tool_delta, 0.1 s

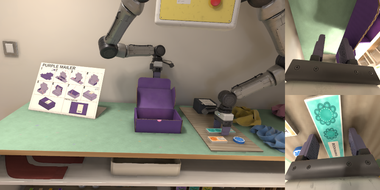R 449 441 924, 1 100 0, -14 1 99, 69. L 108 251 1215, 1 97 -25, 6 -25 -97, 34. Base. Camera 466, 2 29 96, 100 -7 0

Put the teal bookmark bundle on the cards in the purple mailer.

R500499500500500500460 L500500500 B500500500
